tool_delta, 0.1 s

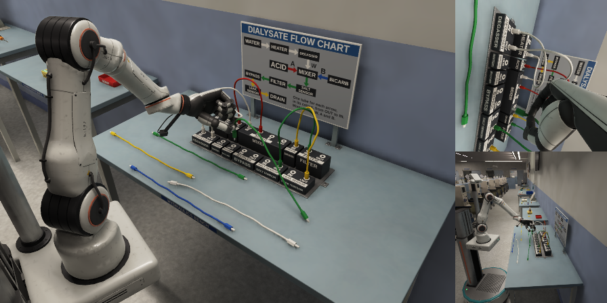R 2 660 1084, 84 46 -28, 29 6 96, 0, tips 25 57 155, 27 75 157, 9 64 89, -14 61 79, -31 59 72. Base. Camera 836, -3 57 82, 100 5 0

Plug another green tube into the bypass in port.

R527536520500495498500t501518490i504483489m500499501r500500499l501500501 B500500500
